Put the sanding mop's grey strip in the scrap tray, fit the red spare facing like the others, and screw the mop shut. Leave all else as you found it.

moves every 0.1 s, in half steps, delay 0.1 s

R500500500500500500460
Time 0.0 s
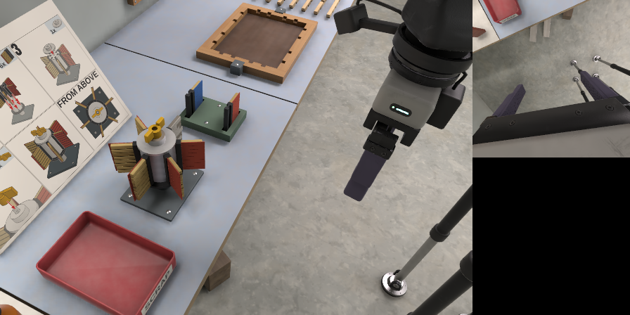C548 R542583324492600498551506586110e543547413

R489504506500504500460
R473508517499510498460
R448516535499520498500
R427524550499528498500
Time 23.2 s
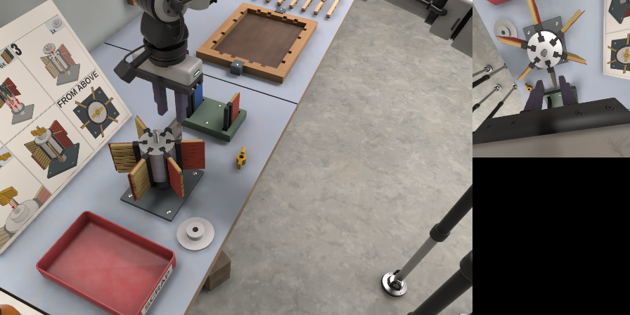C548 R473623386500600499410500543030e549569438

hold
hold
R498524501503500500500
R500548503
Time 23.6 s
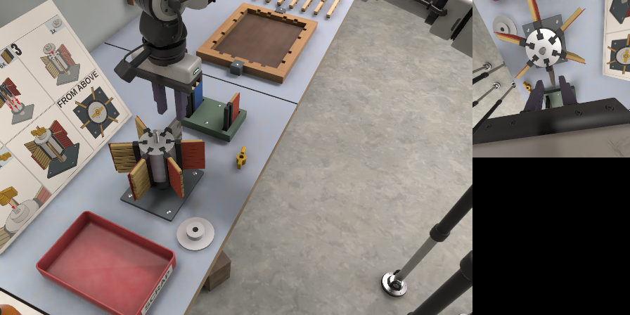C548 R473623387500600499409500542030e549569438

R501562502
R500554500
R500534500
hold
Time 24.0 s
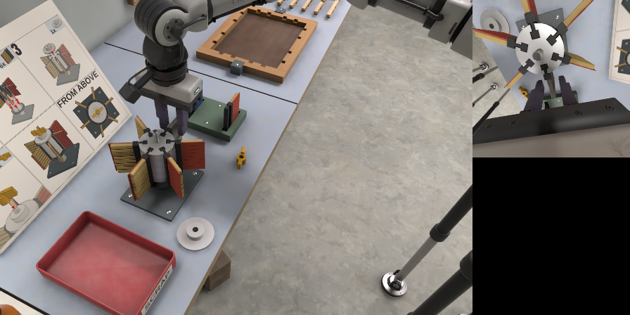C548 R473634387500600500409500542030e548574438

hold
R500500500500500500470
hold
hold
hold
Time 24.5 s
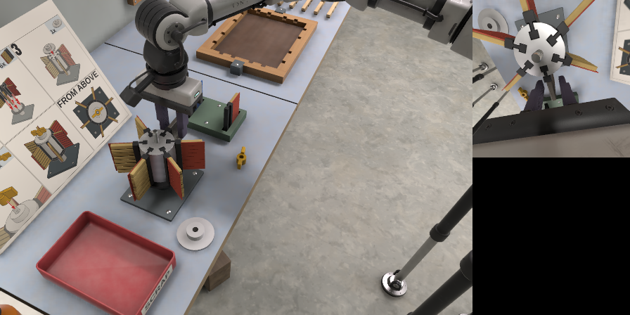C548 R473635387500600500409500542024e548574438

hold
hold
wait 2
R500480500
R500458500
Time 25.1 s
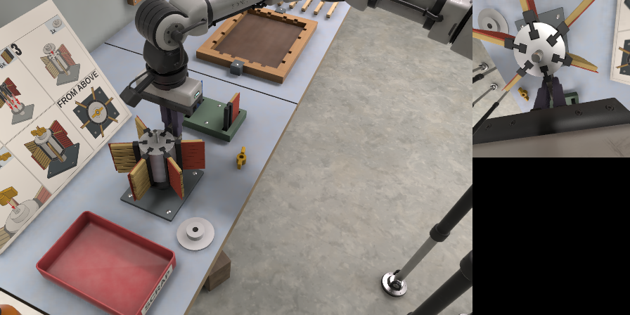C548 R473635387500600500409500542007e548574438

R500434500
R498426501
R498420501
R498420501
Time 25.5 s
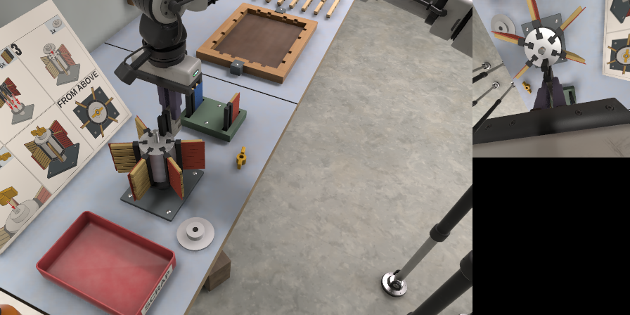C548 R473622387500600500409500542007e548569437

R497418500501498504500
R496420495502496509500
R491434476501494514500
R482454453504494520500
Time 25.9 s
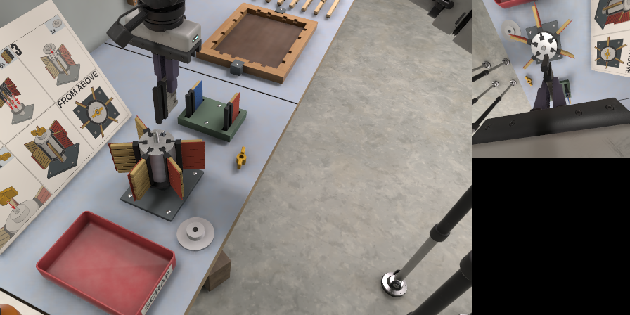C548 R473606386496600501408496540008e549561436

R470472423505492525500
R464484400506490529500
R459494388507488530500
R461504387507488530500
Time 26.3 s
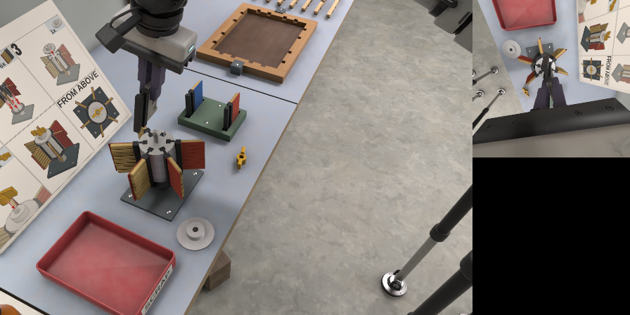C548 R466600367476597504409476533007e545556426

R461518390507490530500
R462532394507490530500e472518440
R465552404508490532500
R468570415511490532500
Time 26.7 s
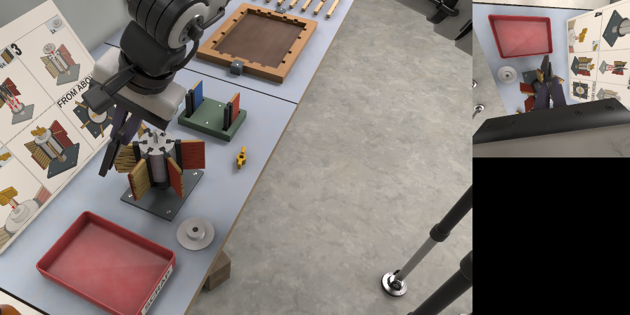C548 R459605348459591506413458526007e541556416

R473586429510490531500
R476594439510490528500
R479600450510490528500
R483594454509492526500
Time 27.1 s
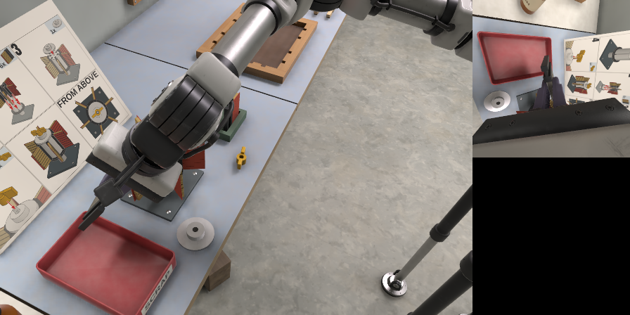C548 R453624333439578510423438515007e535566404

R486576465507494521500
R491552476506496513500
R497526490504498507500
R500510497
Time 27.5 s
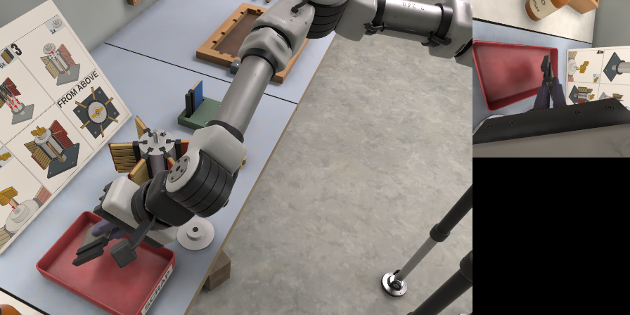C548 R451635327430571511430430511007e533571399

hold
hold
hold
R498522501
R498546501
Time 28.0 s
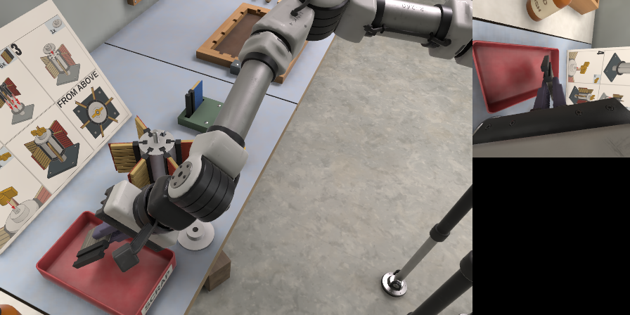C548 R451637328430571511430429511007e533573399

R500564500
R500562500
R502552499
R502536499
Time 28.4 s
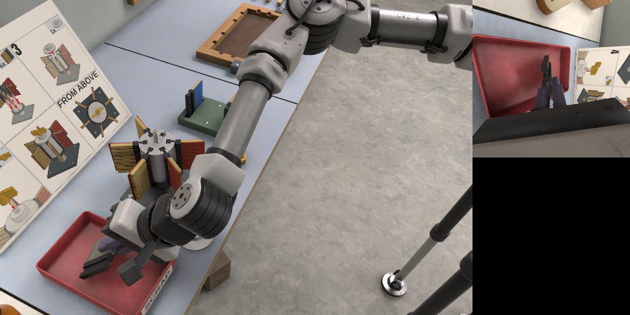C548 R451648328430571511430429511007e533578397

R502518499
hold
hold
R498502501500500500540
R498502501500500500540
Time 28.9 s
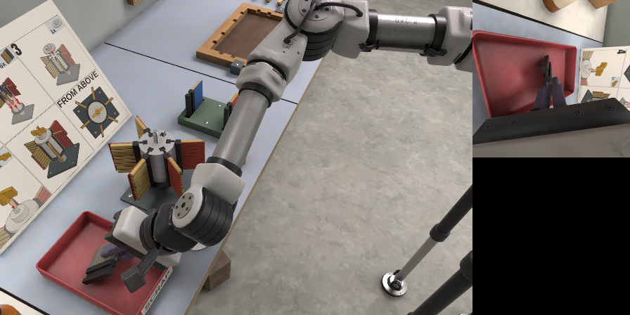C548 R451651327430570511430429511007e532581397

R501502502500500500540
R500500500500500500540
R500498500500500500529
hold
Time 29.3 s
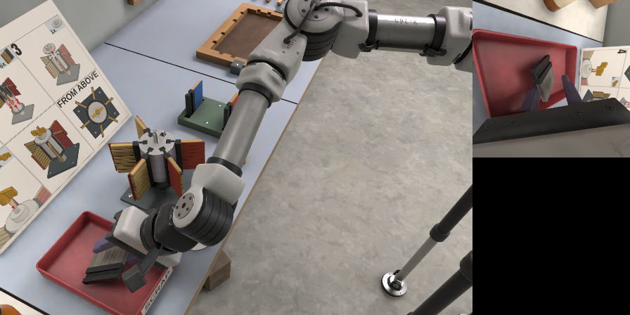C548 R451651328430570511430429511047e532581397

R500500500
hold
R503498500
R516480497
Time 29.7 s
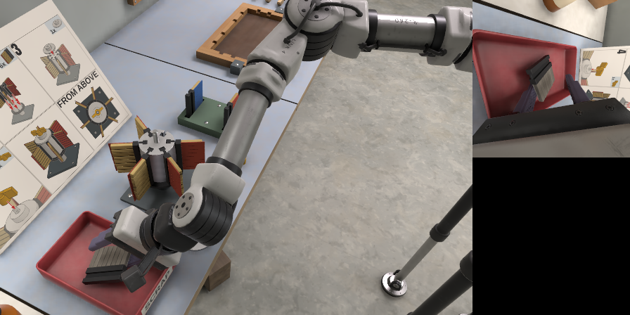C548 R451651328430570511430429511056e533581397

R530460496
R540442501499500496500
R540432511496502493474
R534416532495504488500
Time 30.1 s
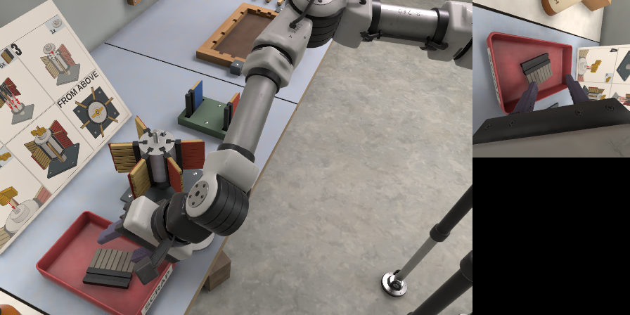C548 R457643328431571510429430511056e533576400

R531408547493506482500
R532410567492506478500
R537422579491508476500
R542442595492508475500
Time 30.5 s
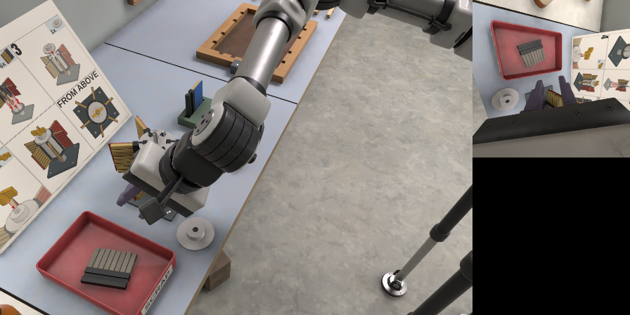C548 R465623340442581509421441518030e539563415

R549460603492508475500
R549476610492508475500
R551484611491508476500
R550492614492508475500
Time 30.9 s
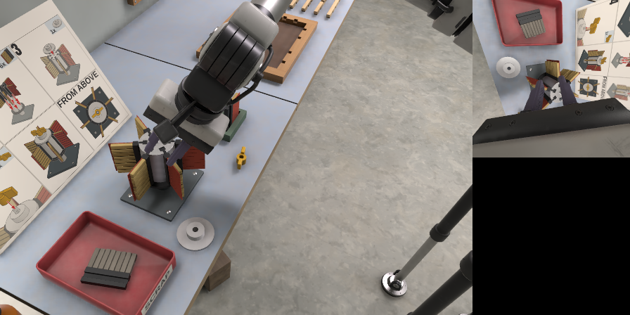C548 R473617358454588507415454524030e546559429

R553498614494508477500
R553504614494508477500
R552510613494508477500
R552516613494508477500
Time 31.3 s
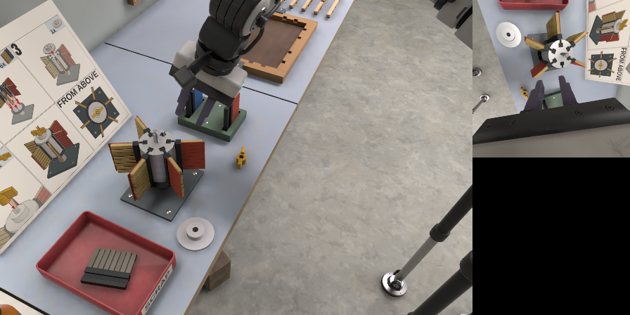C548 R484617381468595505410468530030e558559446

R552522610494508477500
R551532609495510475500
R550540607495510475500
R549554600496508477500
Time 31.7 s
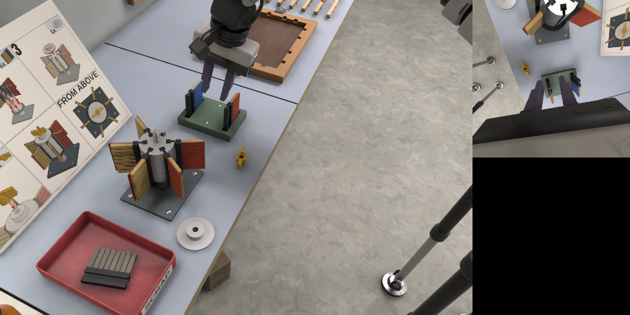C548 R494622403484599502408484537030e572562459

R544560591496508477500
R533556568498506481500
R523544546500506487500
R513526523499502493500
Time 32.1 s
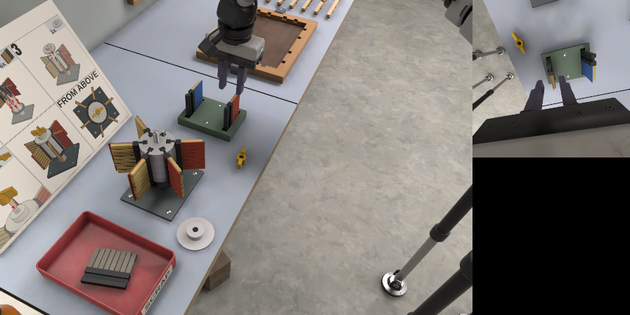C548 R502634420499600500409499542030e581568466

hold
R500500500500500500500
hold
hold
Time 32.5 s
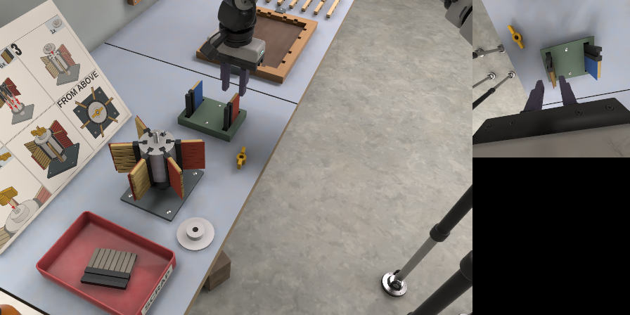C548 R503635421500600500409500542030e581569466

R499526506
R499552511500498500500e497532503
R499566508e498540504
R500556503500498500500e496534501
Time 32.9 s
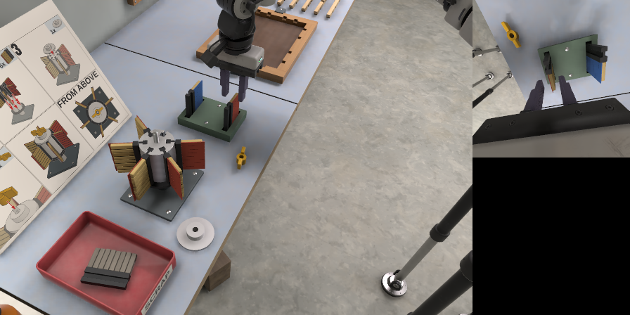C548 R503643423500600500409500542030e581574467

R500534500
R500514500
hold
R500500500500500500470
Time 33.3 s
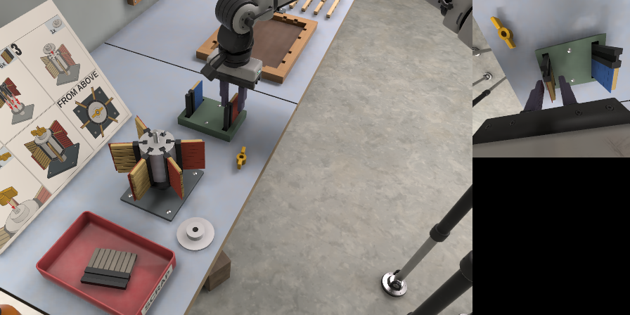C548 R503648423500600500409500541030e581576467

hold
hold
hold
hold
hold
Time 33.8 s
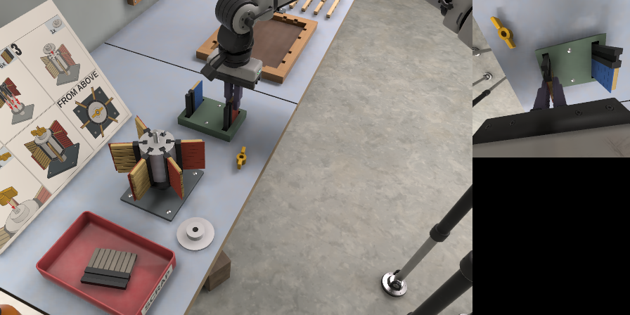C548 R503648423500600500409500541008e581576467

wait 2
R500476500
R497450497
R489420486504500502500
R476404471507500502500
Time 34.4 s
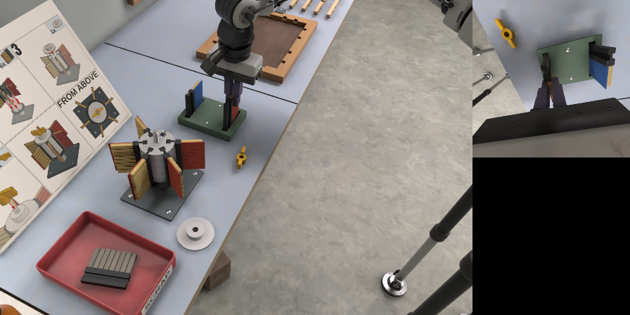C548 R503643423500600500409500541008e581574467

R463398455508500504500
R455402446508500504500
R452408439511500504500
R447414432511500504500
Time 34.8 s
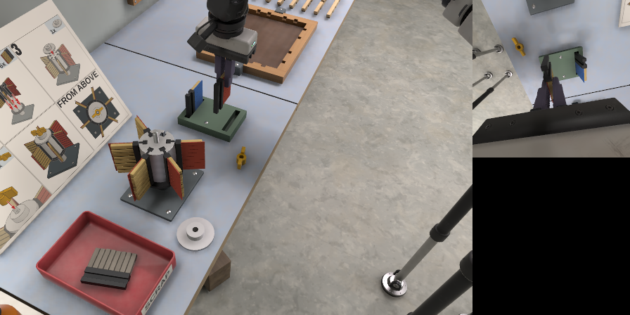C548 R496624415498600505409496541007e574563461

R440432425511500504500
R434450417512502505500
R433476413512502505500
R436492413509500505500
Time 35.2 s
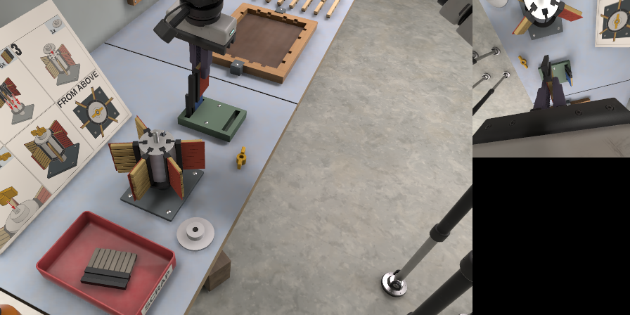C548 R485610400496599513409491541007e560555446

R450508427
R467512444
R484512472501500502500
hold
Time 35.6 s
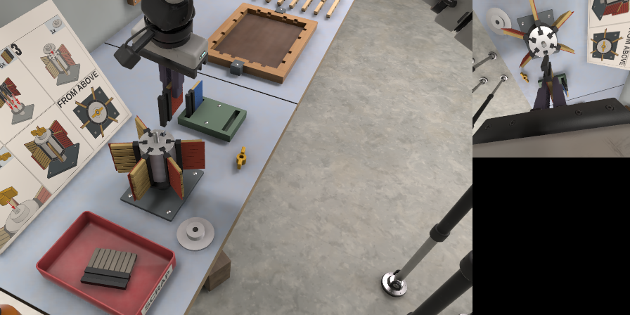C548 R474610384494598517409487541007e548555430

hold
R500500500
hold
R501506504
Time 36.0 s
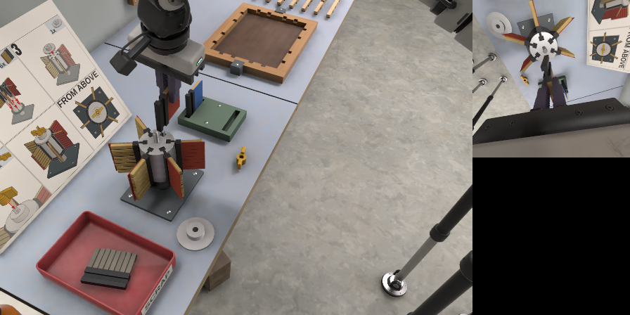C548 R474610383493598518410487540007e548555430

R501518514
R503524516
R500522510
R503514497
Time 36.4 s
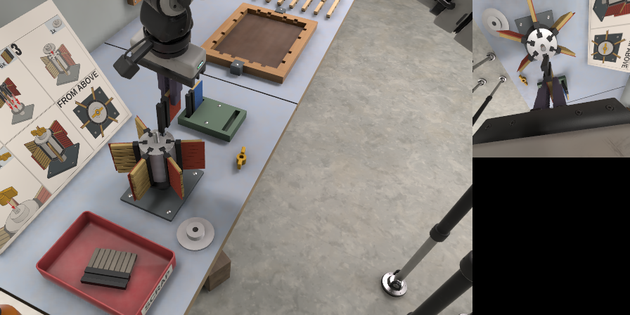C548 R474614386493598518410487540007e548556432

R505508488
R504508489496500495500
R500510497488500492500
R496510508480500491500
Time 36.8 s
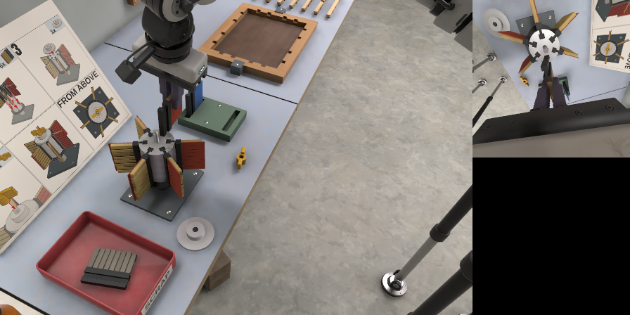C548 R474615385495598517410488541008e548557432

R495512512472500492500
R495512512475500492500
hold
hold
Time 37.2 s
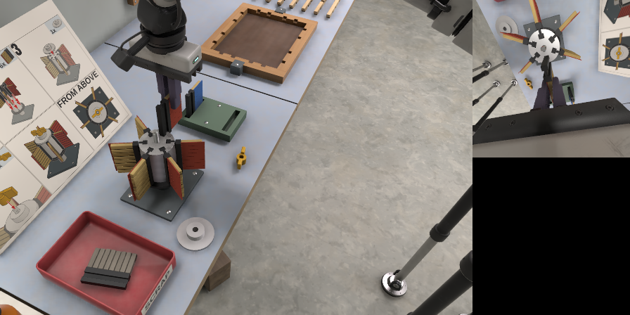C548 R473617387500600500409500542008e549562436

hold
R500526500
R500554500
R500576500
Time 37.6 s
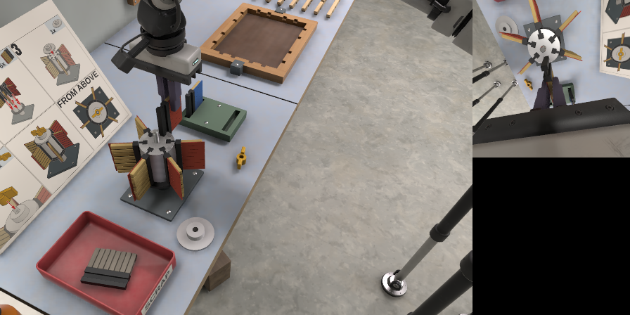C548 R474620387500600501409500542007e549564436

R500574500
R500560500
R501544502
R500522500
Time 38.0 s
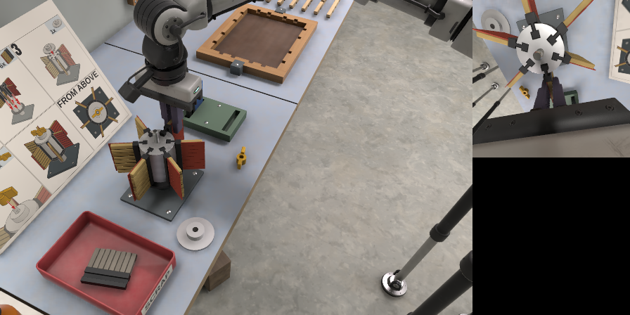C548 R473634387500600500409500542007e548570437

hold
hold
R500504500500500500521
hold
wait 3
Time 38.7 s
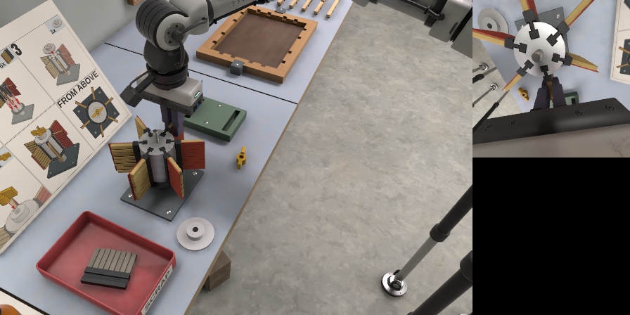C548 R473635387500600500409500542007e548572438

hold
hold
hold
R500486500
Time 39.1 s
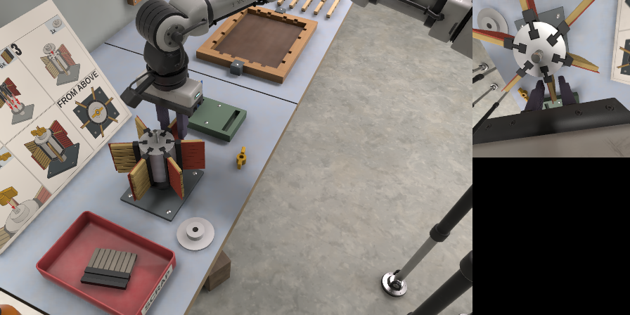C548 R473636387500600500409500542029e548572438

R500460500
R504442486499508506525
R514442460497520515500
R522452430493534526500
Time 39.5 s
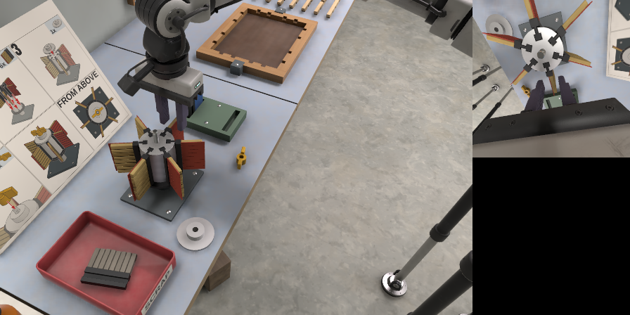C548 R474628385497600500411498545031e549568438

R529460409488546536500
R534462397482552541500
R537462394478554542500e510472502
R537466391472554541500
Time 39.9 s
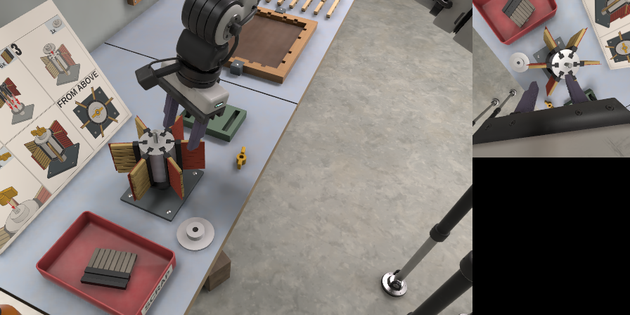C548 R480619367472596496432483572054e552561440

R536478393468556542500
R532506404465552539500
R524544426466544534500
R513580456472532526500
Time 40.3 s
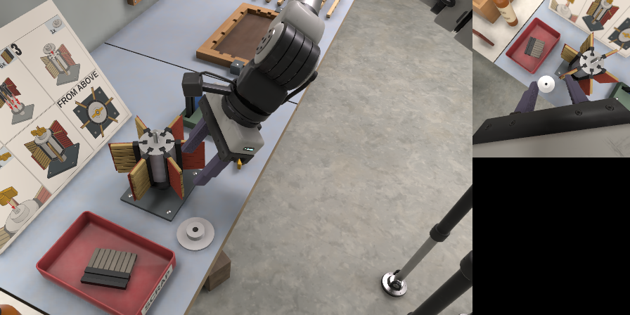C548 R487617347444583492468487594054e551558437

R503604485480520517500
R497612503486512511500
R495614512489508509500
R495598512492506506500
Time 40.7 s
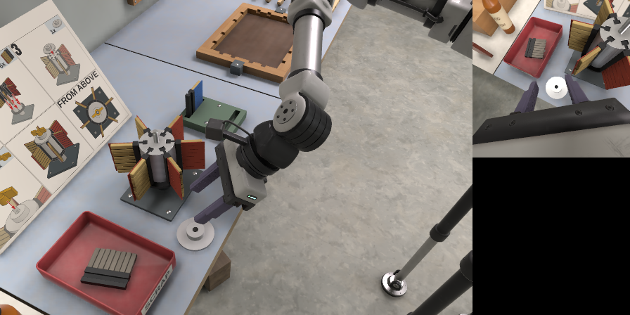C548 R487638344434574490482497598054e547572435

R495572509495506504500
R497542505497504503500e500528500
hold
hold
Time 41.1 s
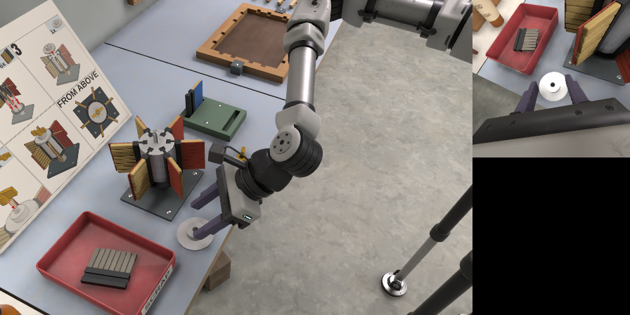C548 R486651345431572490485500599054e547584436

hold
R493516498
R486530496501500502500
R489540496
R493534498
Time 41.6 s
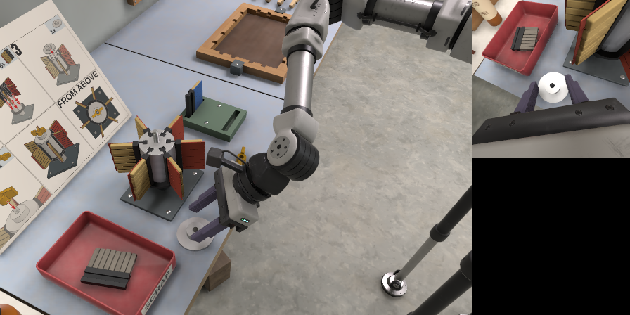C548 R485654345431572490486500599054e546586435

R499520498
hold
hold
R500500500500500500472
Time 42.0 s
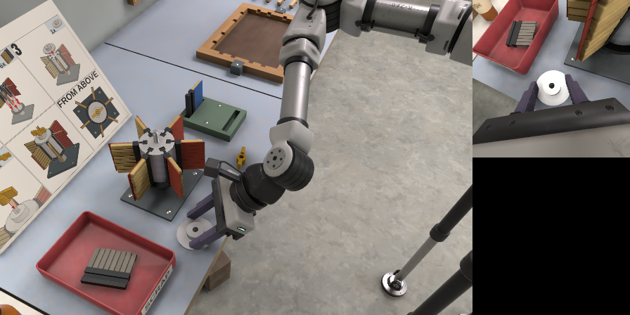C548 R484658344431572490485500599054e546589434

hold
hold
hold
hold
hold
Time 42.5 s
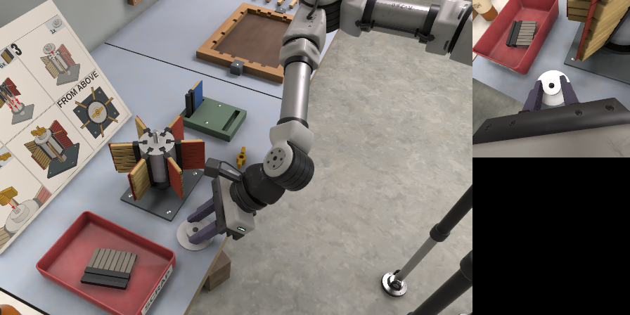C548 R484658344431572490485500599033e546589434

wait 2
R500472500500500500490
R499442498e501458507
R501410494
R502394490500502500500
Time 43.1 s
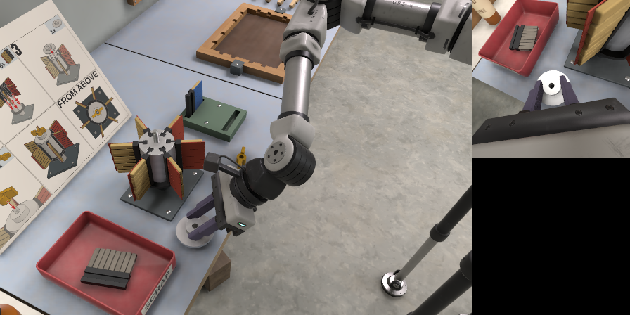C548 R484653344431572490485500599033e546586435

R502384493e504430502
R500384497500504500500e507428502
R494390518500504500500e517434512
R488400539500504500500e530444530
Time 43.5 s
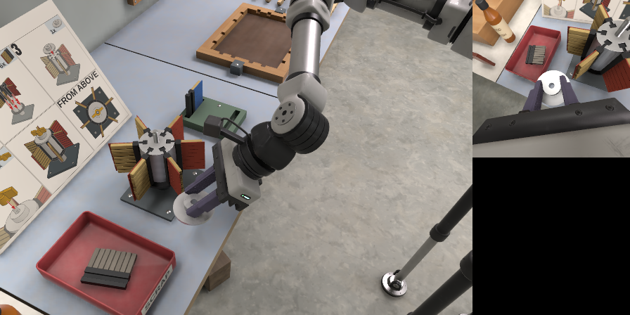C548 R485631343431572491487500599033e546572435

R479426572500504500500e546458553
R474452594500504500500
R471478607
R472492604500502500500
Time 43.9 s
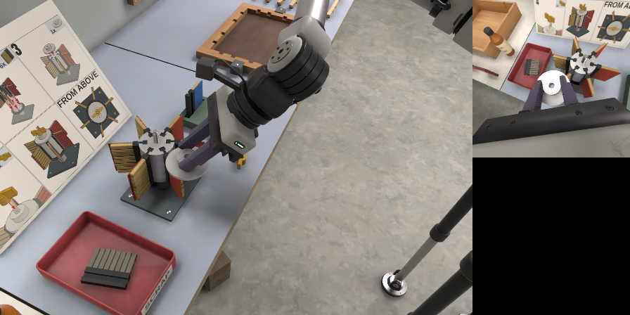C548 R481615356431572493489500599033e555563444

R478498583498502501500
R485500557
R493500529500502500500
hold
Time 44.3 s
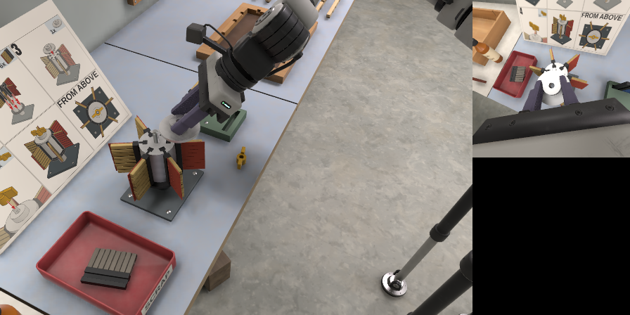C548 R477614373430572493490500600033e564564454

hold
hold
R473502496
R448506494
